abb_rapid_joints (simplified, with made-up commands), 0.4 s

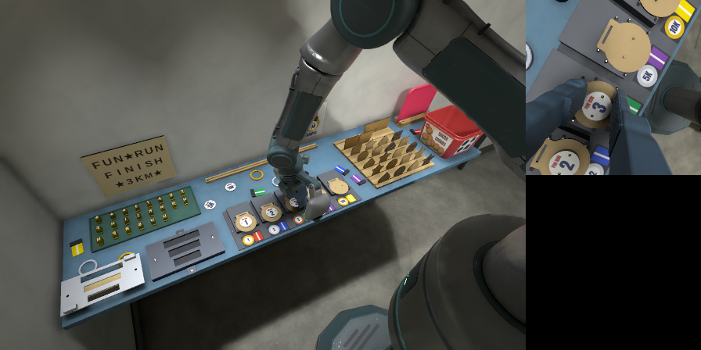R joints -7 59 104 -32 29 -51, 512 -8 39, -12 -27 -96, -99 6 11, 33. Torso joints 211. Base. Camera 195 440 733, 51 -46 -73, -67 -74 0
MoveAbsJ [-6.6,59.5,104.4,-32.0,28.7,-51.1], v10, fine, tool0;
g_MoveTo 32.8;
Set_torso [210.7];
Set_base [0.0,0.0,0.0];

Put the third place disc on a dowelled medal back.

MoveAbsJ [-6.7,60.0,104.2,-32.2,28.5,-50.6], v10, fine, tool0;
g_MoveTo 27.3;
